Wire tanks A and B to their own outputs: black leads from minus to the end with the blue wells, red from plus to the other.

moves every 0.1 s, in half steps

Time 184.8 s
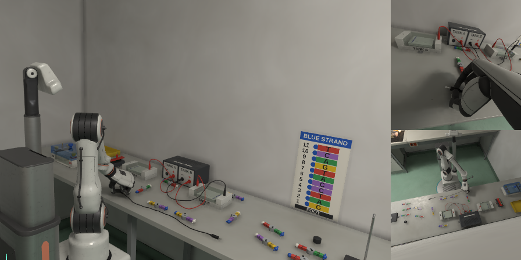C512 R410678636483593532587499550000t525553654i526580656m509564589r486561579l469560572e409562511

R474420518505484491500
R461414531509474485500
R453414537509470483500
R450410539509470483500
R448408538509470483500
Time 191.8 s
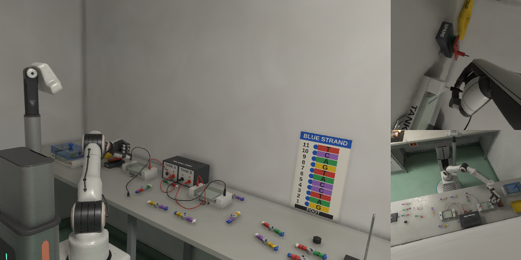C512 R406660734585544529468500595000t525553654i526580656m509564589r486561579l469560572e389599588

R499502498
R499502498
R500498497
hold
hold
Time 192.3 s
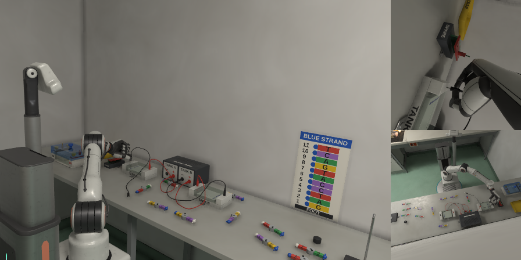C512 R406661734585544529468501595000t525553654i526580656m509564589r486561579l469560572e389600588

hold
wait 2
R502492499
R502490499
R502488499
R502490499
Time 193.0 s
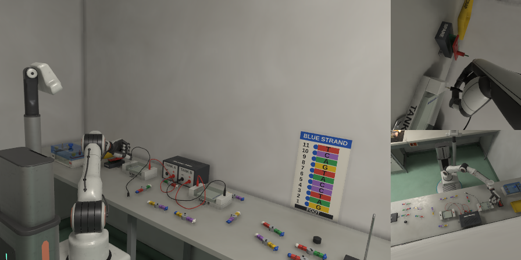C512 R406660734585544529468500595000t525553654i526580656m509564589r486561579l469560572e389599588

hold
hold
hold
R502500499
R502502499
R502504499
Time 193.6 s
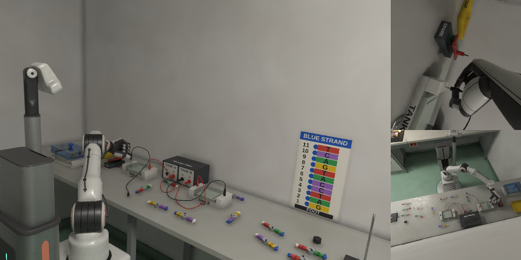C512 R406660734585544529468500595000t525553654i526580656m509564589r486561579l469560572e390600588

R500504497
R500504497
R500496497
hold
hold
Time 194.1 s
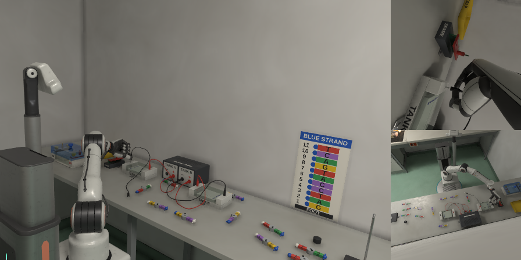C512 R406660734585544529468500595000t525553654i526580656m509564589r486561579l469560572e390600588

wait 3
R498496494
R497494492
R495490494
R496490495
R499494496
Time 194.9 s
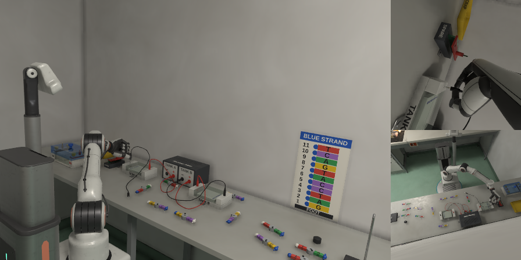C512 R405659734585544529468500595000t525553654i526580656m509564589r486561579l469560572e389599588

hold
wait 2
R500498497
R499502496
R499506496
R500504497
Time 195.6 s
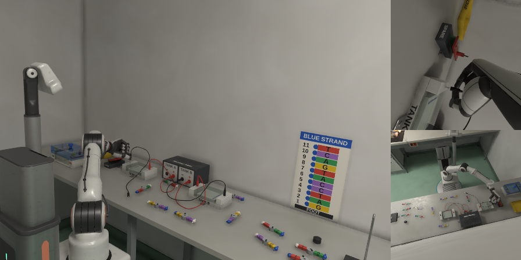C512 R405660733585544529468500595000t525553654i526580656m509564589r486561579l469560572e389599588

R502502499
R500502497
R500498497
hold
hold
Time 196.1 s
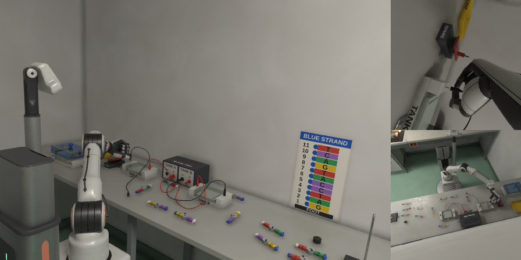C512 R405660733585544529468500595000t524553654i526580656m509564589r486561579l469560572e389599588

hold
hold
hold
hold
R502494499
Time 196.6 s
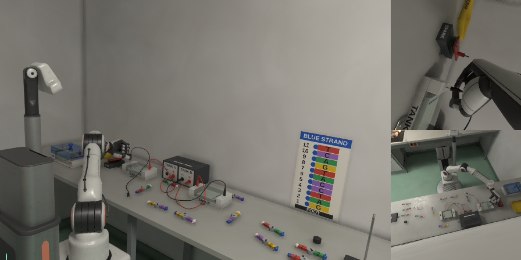C512 R405660733585544529468500595000t525553654i526580656m509564589r486561579l469560572e389599588

R502492499
R502490499
R502490499
hold
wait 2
R502498499
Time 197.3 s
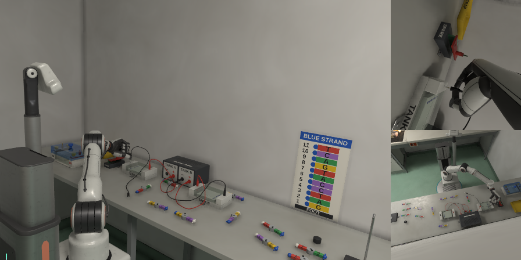C512 R406659734585544529468500595000t525553654i526580656m509564589r486561579l469560572e389599588

R503502498
R503504498
R500502497
R499500498
R500500497
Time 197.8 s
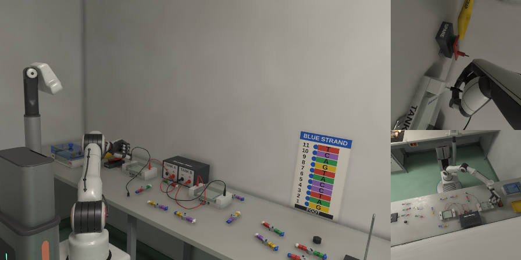C512 R406660734585544529468500595000t525553654i526580656m509564589r486561579l469560572e389600588

R500502497
R500502497
hold
R500496497
hold
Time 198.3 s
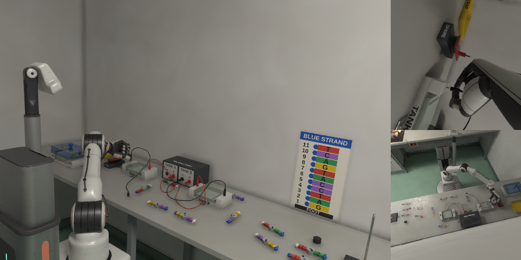C512 R406661734585544529468501595000t525553654i526580656m509564589r486561579l469560572e389600588

hold
hold
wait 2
R500498497503500500500t502517492i504484491m500500501r499500501l501499501
R502498496509500498500t504526485i506475483m500499502
R501500494512500496500t504528483i504473481m500500501
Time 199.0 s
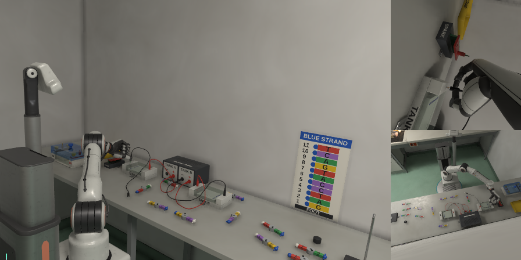C512 R406661734585543530468499595000t525554654i531580656m509564589r486561580l469559573e389599588

R498502494511500494500t505529482i501472480r500500499
R496504495509500495500t507529483l500500499
R499506496506500498500m500500499
R500506497
R500506500
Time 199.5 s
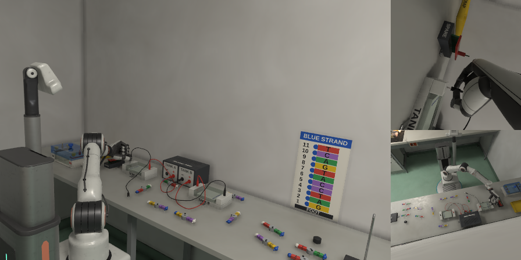C512 R406661733586538533467492594000t522554654i526580657m509564589r486561580l468559572e389598587

R500508500
R500512500
R500514500503500500500
R499516498506500501500
R500520500
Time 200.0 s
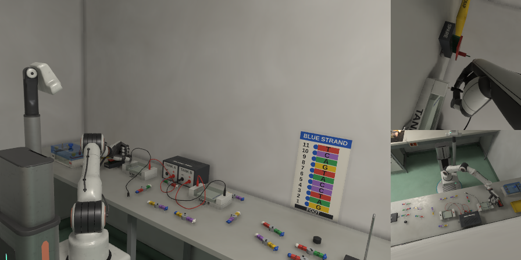C512 R406662733586538534467490594000t521554654i526579657m509564589r486561580l468559572e389599587

R500522500504500502500
R503520500
R503524500504500502500
R501528502504502502500
R503530500503502500500
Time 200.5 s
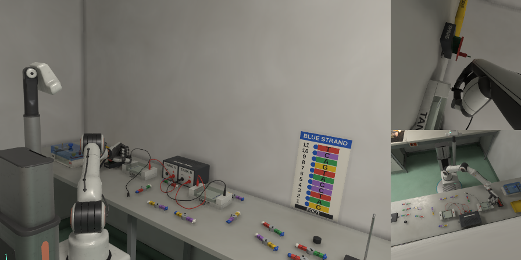C512 R405664733586538536467486593000t519554653i526579656m509564589r486561580l468559572e389599587

R503530500
hold
hold
R503526500500500500500
R503530500501500502500
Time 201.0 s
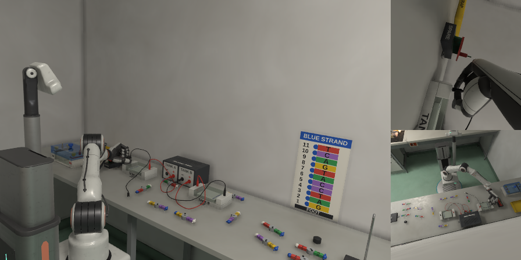C512 R405665733585537536467484593000t518555653i526579656m509564589r486561580l468559572e389599588

R503532500501500502500
R504534502503500500500
R504536502503502500500
R503538500503502500500
R503540500501500502500
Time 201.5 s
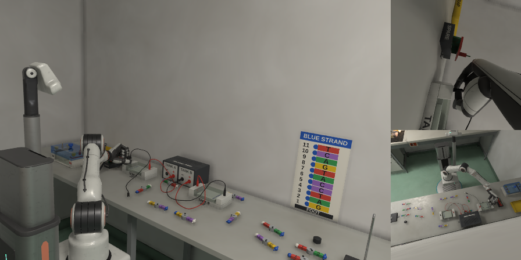C512 R405666733585537538468478592000t515555652i526579656m509564589r486561580l468559572e389600588

hold
hold
hold
R501512502t512524488i505477485
R500498500t505510496i502490495
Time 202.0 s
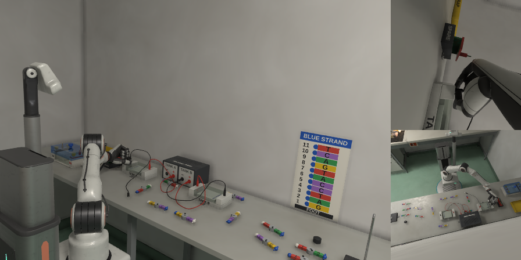C512 R405667733584538538468478592000t515555652i526578656m509564589r486561580l468559572e389599588

R500494500t500499500i500499500
Ri500501500
R499496498t500499499i500502499
R496494495t500499499i500503499
R484486492500500503500t500497500i499505500m500500501r500500501l500500501
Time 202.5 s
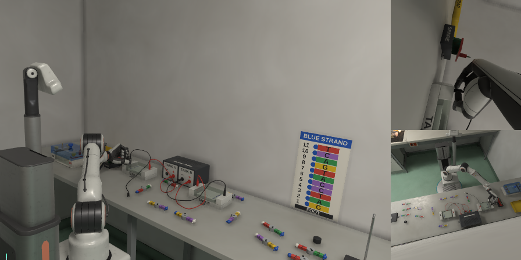C512 R404666732584538538468479592000t515552652i526581656m509564589r486561580l468559572e388599587

R470476488497502505500t505490501i498510500m500499507r500497504l500499502
R461456485494504502500t507492502m500497510r500497509l501497507
R461438485493508501500t507495501i499505500m500498511r500499506l501498505
R466424486490512497500t505499501i500501501m499500508r500499504l502497505
R473424485488514494500m499501506r500500503l502498504
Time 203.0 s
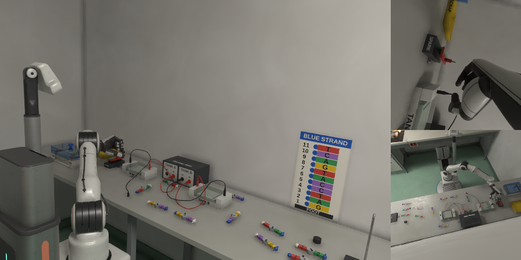C512 R395651729587540529475485596012t523543654i525590657m509562602r486558588l469555579e384597584

R483428475485514494500
R489430463479512496500m500500502r500500503l501500503
R495432451473510498500r500500503
R498440443470508501500m500500501r500500503l500501502
R502448438468506502500
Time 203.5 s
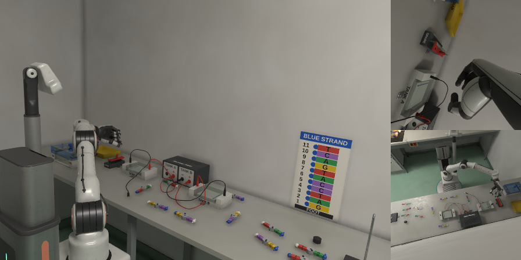C512 R393634716590543512483508598012t524543654i525591657m509562605r486558593l470555584e382595581

R508450435465502504500r500499501l500501501
R511458433462500507500
R512466435462498507500
R516478436462496507500
R519488440465494507500
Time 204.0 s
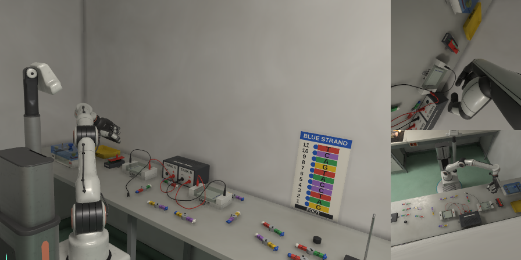C512 R395625699587549499478540589012t524543654i525591657m509562605r486557593l470555584e385588576

R521498443465494510500
R523504444465492510500
R525512447465492510500
R525516450465492510500
R527522453464490513500
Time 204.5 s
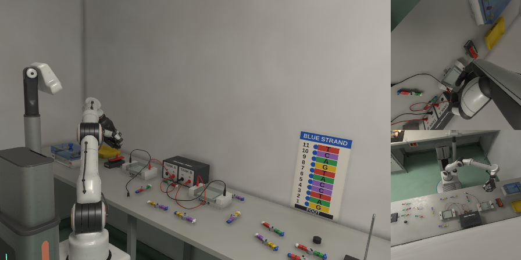C512 R400628684583555491465564569012t524543654i525591657m509562605r486557593l470555584e390584573

R525526457467490516500
R525528457467490516500
R525528460470488516500
R526530462471488518500
R527530463470488521500
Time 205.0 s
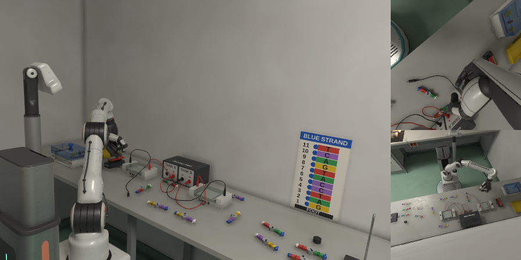C512 R405637673575564483446573542012t524543654i525591657m509562605r486557593l470555584e396583574

R526532465472488522500
R526532465474488523500
R524532466476488524500
R524532466477488526500
R524532466478490527500
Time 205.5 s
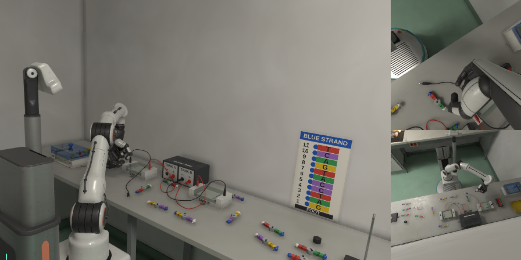C512 R410646664561576477426565517012t524543654i525591657m509562605r486557593l470555584e403583575

R524530466479490529500
R527530466482490532500
R525530467482492532500
R524530466485492532500
R523530467486494534500
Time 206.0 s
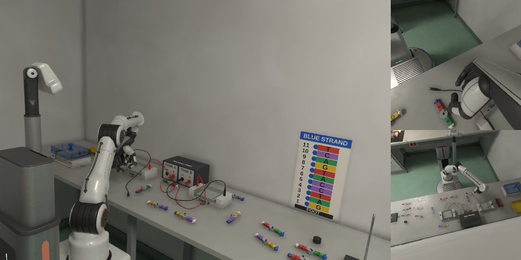C512 R415655655539587469409541500012t524543654i525591657m509562605r486557593l470555584e412585577

R524528466490496536500
R524530469491496537500
R522526470493498536500
R521526471493500533500
R517520476495500526500
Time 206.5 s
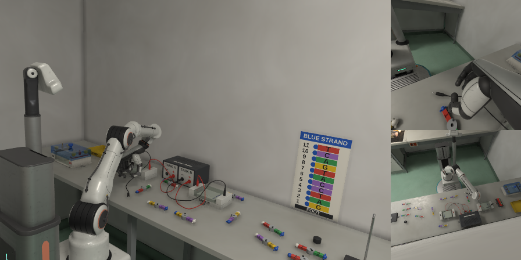C512 R419663647509593464400507496012t524543654i525591657m509562605r486557593l470555584e422586577

R512514483498500520500
hold
hold
R500498497
hold
hold
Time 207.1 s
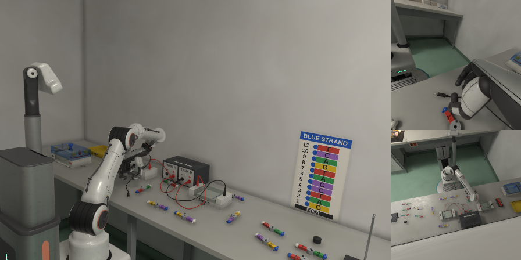C512 R420665646503593463400501496012t524543654i525591657m509562605r486557593l470555584e424587578

hold
R500500497
hold
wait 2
R502510486500502500500
R503522472501504502500
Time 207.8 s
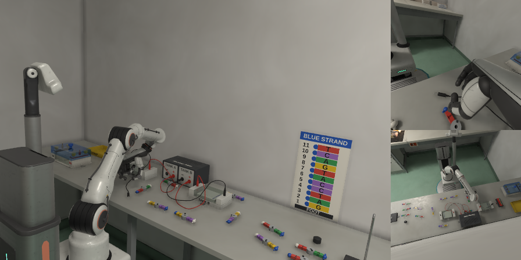C512 R420666645503593463400501496012t524543654i525591657m509562605r486557593l470555584e424587577

R506534462501504502500
R506542459501504502500
R504546466501504502500
R502544476
R502534486501502502500
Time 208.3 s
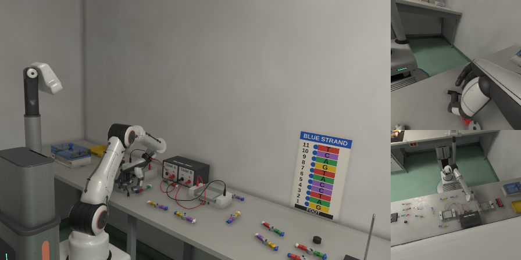C512 R421678636500593464400500500012t524543654i525591657m509562605r486557593l470555584e425583572

R502522493
R500508497
hold
hold
R502498499
hold
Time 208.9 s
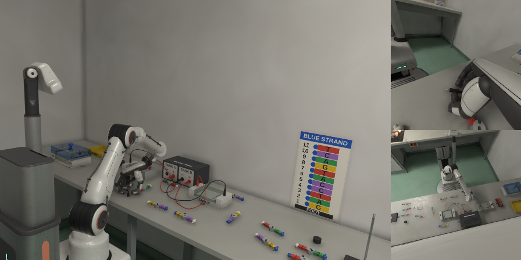C512 R421681636500593464400500500012t524543654i525591657m509562605r486557593l470555584e425583573

R500502497
R500506497
R500510497
R500508497
R500508497
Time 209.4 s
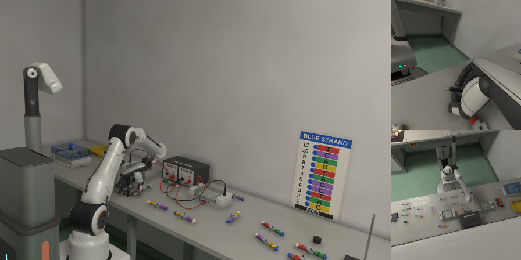C512 R421683636500593464400500500011t524543654i525590657m509562605r486557593l470555584e426584573

R500498497
Rt500499501
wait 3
Ri499500500
Rt500503500i500497500
Rt500505500i500495500
Ri501495500
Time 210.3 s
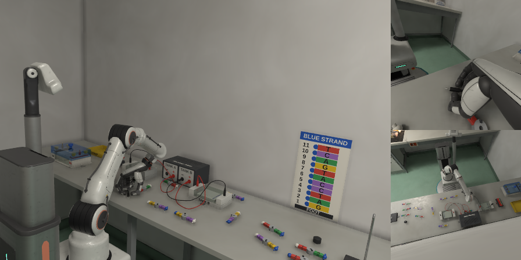C512 R421683636500593464400500500007t524546655i525587657m509562605r486557593l470555584e426584573

R500500497t500503500i501495500
Rt500502500i501495500
Rt500502500i500495500
Rt500503500i500495500
Rt500503500i500495500
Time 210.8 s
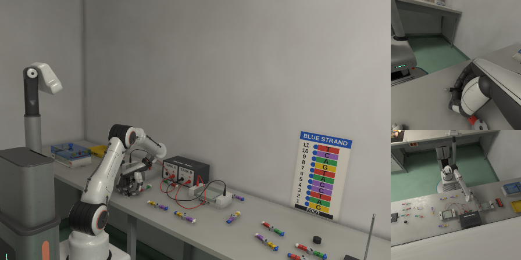C512 R421683636500593464400500500000t525550655i526581657m509562605r486557593l470555584e426584573

R500500497t500504500i500498500
Rt500501499i500497498
Rt500506497i501493496m500500496r500501497l500501497
Rt501510495i502489494r500500496l501500496
Rt501511495i502489494m500500495r500500496l501501496
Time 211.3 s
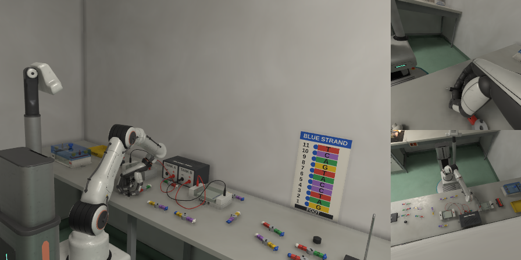C512 R421683636500593464400500500000t525551654i526578656m509562602r486557590l470556581e426584573

Rt501510496i502490496m500500495r500500496l501501496
Rt500506498i501494498r500500496
Rt500505498i501496498m500500496r500501496l500501497
Rt500506497i501495497m500500496r500501496l500501497
Rt500508497i501493497m500500496r500501496l500501497
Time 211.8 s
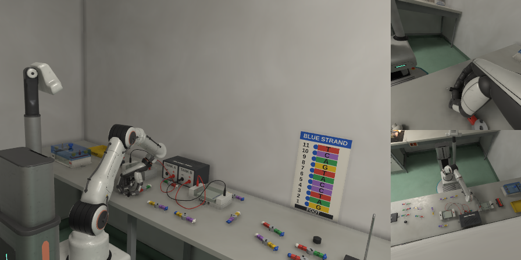C512 R421683636500593464400500500000t525551654i526578656m509562595r486558584l470558576e426584573

Rt500506497i501494497m500500496r499501496l500501497
R500496497t500506498i501495498m500501496r499501497l500501497
R500484497t500507497i501494497r499502498
R499470498t500505498i501495498m500502498r500502498
R496456501498502494500m500501498
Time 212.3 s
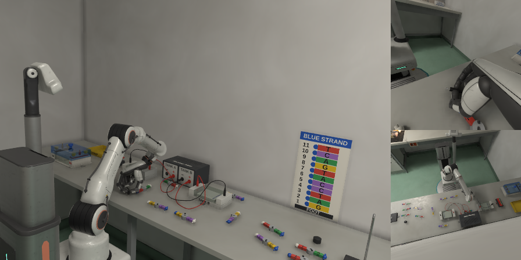C512 R421679636500593464400500500000t525551654i526579657m509564590r486560580l469559572e425583572

R492450506494506489500m500501499r500502499
R489454509491514482500
R489464509489518476500t501507497i501493497
R486470508487520474500t501508496i501492496
R487472510487522474500t501510495i501491495
